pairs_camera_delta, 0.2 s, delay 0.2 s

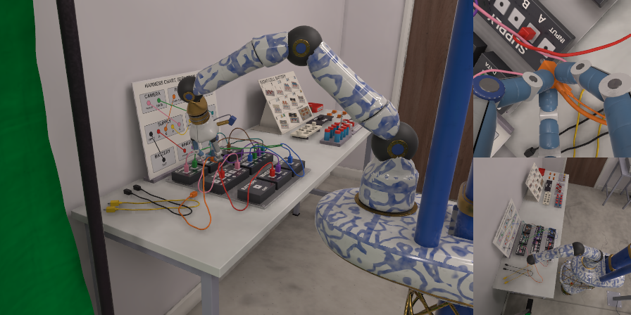R -76 -4 1244, 20 73 65, -35 68 -65, 6, tips 0 -7 143, 13 4 146, -12 3 146. Base. Camera 1375, 0 -94 -34

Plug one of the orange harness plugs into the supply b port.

position x=+22 y=-34 z=+48 rotation rx=-23.7 ry=-5.1 rz=+8.1 grip=-6 thumb thumb_x=+0 thumb_y=+9 thumb_z=-5 index index_x=-22 index_y=-9 index_z=-14 middle middle_x=+23 middle_y=-8 middle_z=-14
